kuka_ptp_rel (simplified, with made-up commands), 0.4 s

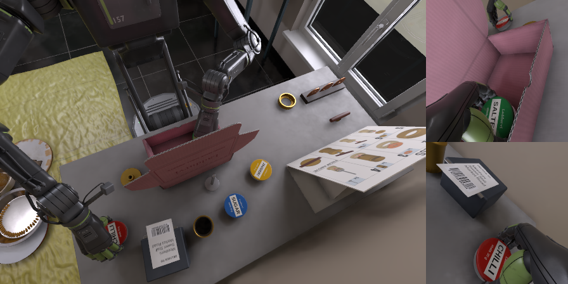R joints 76 46 -99 68 68 -35 33, 632 -317 22, 0 0 -100, 100 8 0, 76, tips 15 2 124, 21 93 125, 4 93 125, -12 93 122, -28 97 106. L joints 33 31 -48 113 37 -74 16, 444 70 41, -1 2 -100, -77 64 2, 70, tips 15 -5 124, 21 -90 125, 4 -91 125, -13 -86 122, -27 -88 109. Torso joints 427. Base. Camera 720 -49 721, -32 20 -92, 42 90 5

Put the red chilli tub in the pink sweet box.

R: PTP_REL {A1 -0.29, A2 -0.24, A3 0.01, A4 -0.52, A5 0.14, A6 0.30, A7 -0.25}
R: GRIP(57.5)
R: SET_thumb({thumb_x 0.2, thumb_y 7.4, thumb_z 0.2})
R: SET_index({index_x 0.0, index_y -0.6, index_z -0.1})
R: SET_middle({middle_x 0.0, middle_y -0.1, middle_z 0.1})
R: SET_ring({ring_x 0.0, ring_y -4.3, ring_z 0.0})
R: SET_little({little_x 1.0, little_y -7.7, little_z 2.5})
L: PTP_REL {A1 -1.12, A2 -0.08, A3 -0.54, A4 -1.60, A5 -0.75, A6 2.07, A7 -0.78}
L: GRIP(69.3)
L: SET_thumb({thumb_x 0.0, thumb_y 14.1, thumb_z 0.6})
L: SET_index({index_x 0.1, index_y -8.8, index_z -0.4})
L: SET_middle({middle_x -0.1, middle_y -5.9, middle_z 0.1})
L: SET_ring({ring_x -0.1, ring_y -2.4, ring_z 0.1})
